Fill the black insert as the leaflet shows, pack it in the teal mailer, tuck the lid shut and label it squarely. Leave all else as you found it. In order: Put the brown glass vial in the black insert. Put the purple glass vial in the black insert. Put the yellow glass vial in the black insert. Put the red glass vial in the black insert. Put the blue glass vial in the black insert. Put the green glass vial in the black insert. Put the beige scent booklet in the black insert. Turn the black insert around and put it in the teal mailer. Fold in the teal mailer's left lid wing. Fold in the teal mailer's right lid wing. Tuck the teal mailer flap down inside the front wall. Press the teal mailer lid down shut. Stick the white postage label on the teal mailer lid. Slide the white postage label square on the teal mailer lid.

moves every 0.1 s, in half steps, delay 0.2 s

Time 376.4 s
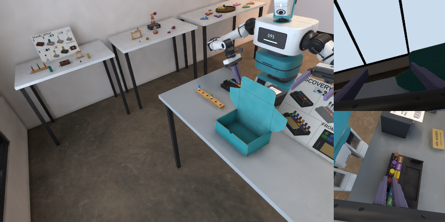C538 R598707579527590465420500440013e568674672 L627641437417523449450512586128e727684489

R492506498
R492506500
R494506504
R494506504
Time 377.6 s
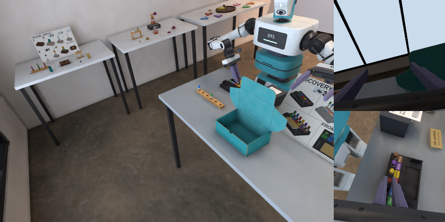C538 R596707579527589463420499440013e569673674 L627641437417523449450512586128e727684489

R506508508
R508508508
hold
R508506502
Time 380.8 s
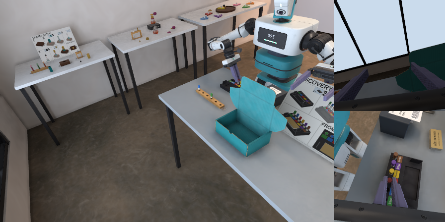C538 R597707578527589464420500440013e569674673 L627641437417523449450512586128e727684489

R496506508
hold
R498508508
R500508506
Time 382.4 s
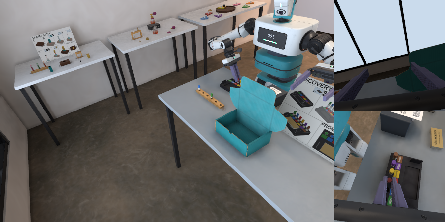C538 R597707580526589464420499441013e569673675 L627641437417523449450512586128e727684489

R508506498
hold
R506506498
hold
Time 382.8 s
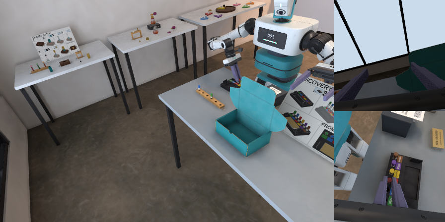C538 R598708580526590464420499440013e569673674 L627641437417523449450512586128e727684489

R506506494
R508506494
hold
R502506496
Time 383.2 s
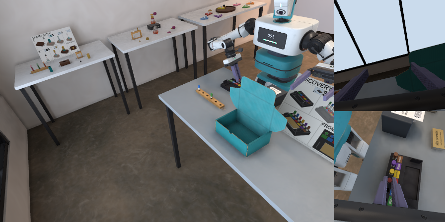C538 R598707580526590464420500440013e569674673 L627641437417523449450512586128e727684489

R502506494
hold
R502506496
R500506496
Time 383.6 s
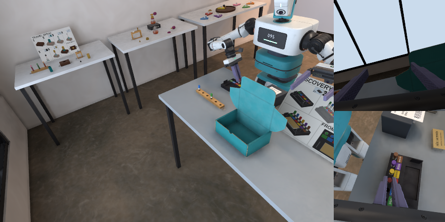C538 R599708579527590464420500440013e569674672 L627641437417523449450512586128e727684489

R498506494
hold
R496506496
R496506496
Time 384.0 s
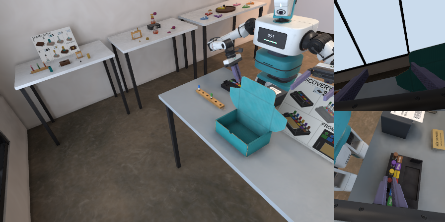C538 R598707579527589464420500440013e568674672 L627641437417523449450512586128e727684489

R496506496
R496506498
R494506498
hold
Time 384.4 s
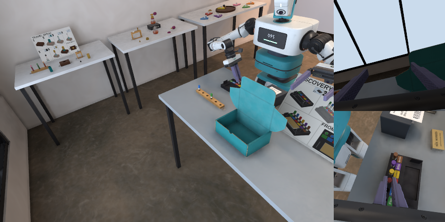C538 R598707578527589464420501440013e568674671 L627641437417523449450512586128e727684489

R494506500
R492506500
hold
R492506502
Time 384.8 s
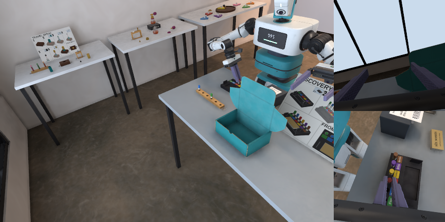C538 R598707578528589464420501440013e568674672 L627641437417523449450512586128e727684489

hold
R494506504
R494508504
R496508506
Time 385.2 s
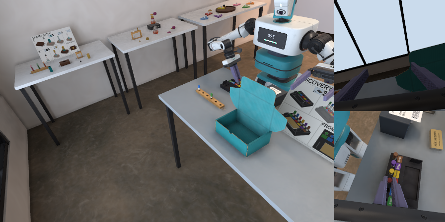C538 R597707578528589464420500440013e569674672 L627641437417523449450512586128e727684489

R496506506
R494506506
R496508506
R498508506
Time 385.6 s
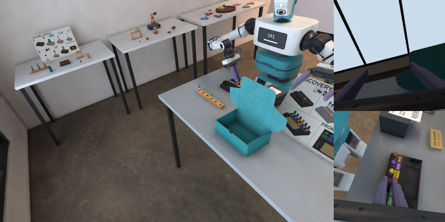C538 R596707579527589463420500440013e569674673 L627641437417523449450512586128e727684489

R498506508
R500506508
R502508506
hold
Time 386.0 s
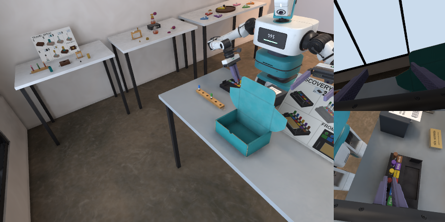C538 R596707579527589463420500440013e569673674 L627641437417523449450512586128e727684489

R506508506
R508506506
R508508506
R508508504
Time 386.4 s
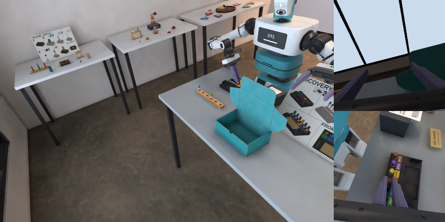C538 R597707580526589463420499441013e569673674 L627641437417523449450512586128e727684489

R508506502
R508506500
R508508498
R508506496
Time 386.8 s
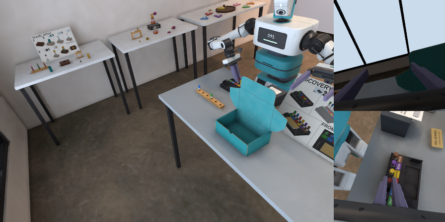C538 R597707580526589464420499441013e569673674 L627641437417523449450512586128e727684489

R508506494
R504506494
R500506496500502498500
R498506498500504500500
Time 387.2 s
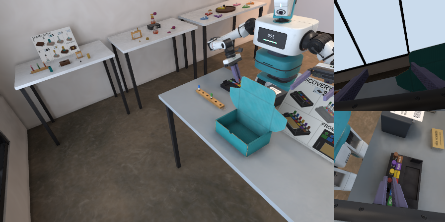C538 R598707579526590464420500440013e569674673 L627641437417523449450512586128e727684489

R496506498500500500500
R498506498500494500500
R496506498500494502500
R494506500500498502500
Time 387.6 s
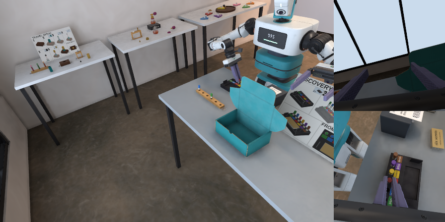C538 R598707579527589464420501440013e569674673 L627641437417523449450512586128e727684489

R494506500500506502500
R496506500500508502500
R496506500
R494506502500498500500
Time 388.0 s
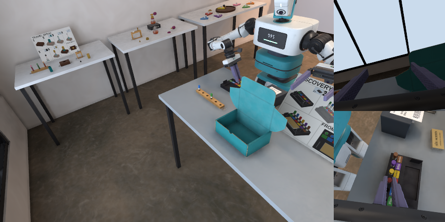C538 R597707579527589464419500441013e569674673 L627641437417523449450512586128e727684489

R496506502502494502500
R496506502502496502500
R498506502502502502500
R500506502500508502500
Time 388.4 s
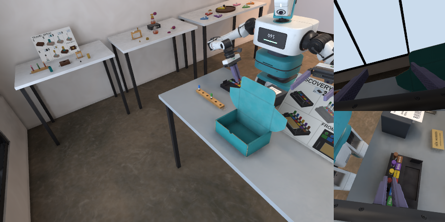C538 R597707579528589464421500439013e569674673 L627641437417523449450512586128e727684489

hold
R500508502502498500500
R500506502504492500500
R502506502
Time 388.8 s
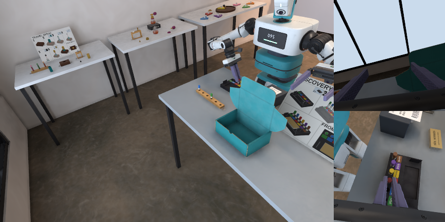C538 R597708579526589463419499441013e569674674 L627641437417523449450512586128e727684489

R502506500502502500500
R502508500500506500500
R502506500500506500500
hold
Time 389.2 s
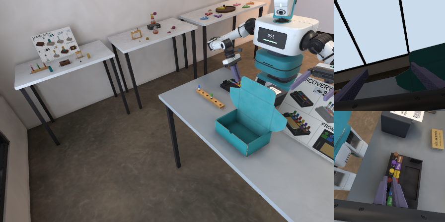C538 R597708579526589463420499441013e569674673 L627641437417523449450512586128e727684489

hold
R500500500500500500500
hold
hold
hold
R500500500500500500513
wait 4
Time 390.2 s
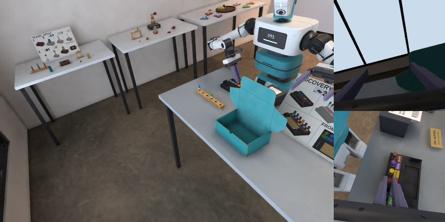C538 R597707579526589463419499442013e569674674 L627641437417523449450512586128e727684489

hold
hold
R500494502500496500500
R498482504502496498500
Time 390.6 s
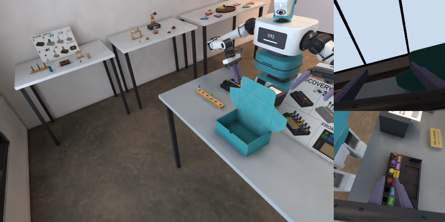C538 R597707579526589463419499442026e569674674 L627641437417523449450512586128e727684489

R490466507
R477452511
R448458505500504500500
R418476495502510500500
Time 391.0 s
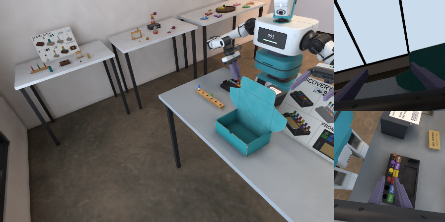C538 R596702581527589464420500441026e568672673 L627641437417523449450512586128e727684489

R401490488502512500500
R397494488500512500500
R397496486500510502500
R397496486502510502500
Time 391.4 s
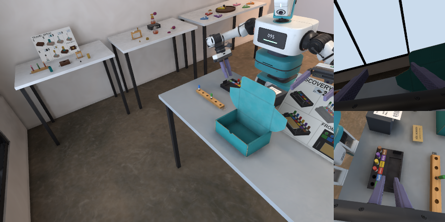C538 R574697579524590463415501447026e565667672 L627641437417523449450512586128e727684489

R397498484502508502500
R397498484500508502500
R397500484500506502500
R397500482
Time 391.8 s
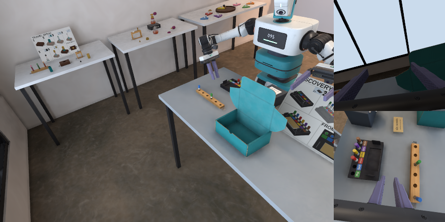C538 R554696576522590462412502452026e563665668 L627641437417523449450512586128e727684489

R407510483500504502500
R421524485
R448540491
R478552497502502504500
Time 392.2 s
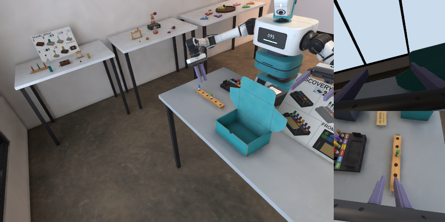C538 R533697573522590461411502454026e559662658 L627641437417523449450512586128e727684489

R496548498
R500536500
R500522500
R500510500
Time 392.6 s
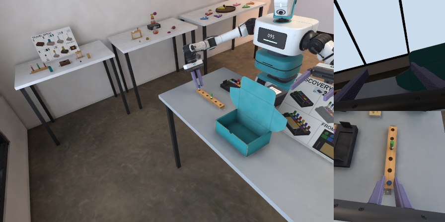C538 R529707572520590462411501455026e560664655 L627641437417523449450512586128e727684489

hold
hold
R500500500500500500474
hold
hold
